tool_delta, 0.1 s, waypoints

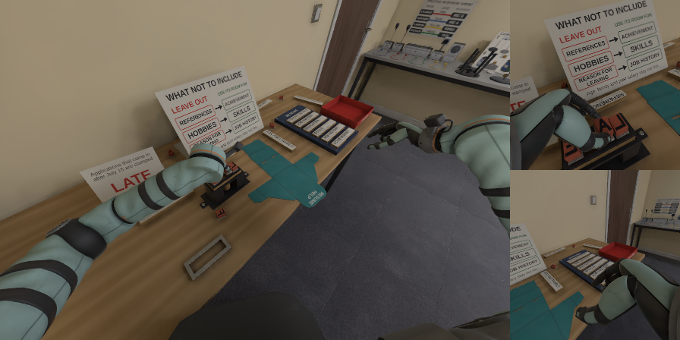R 346 305 388, -65 71 28, 40 1 92, 27, tips 13 12 104, 13 66 106, 5 37 62. L -89 425 385, 40 86 32, 72 -8 -69, 14, tips 12 -20 104, 14 -55 105, 6 -38 52. Base. Camera 1343, 2 75 66, 100 -3 0

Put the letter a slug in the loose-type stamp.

R500500500500500500501t500500500i500500500m500500500 L498500503498500500486t502486497i501514495m500500501 B500500500
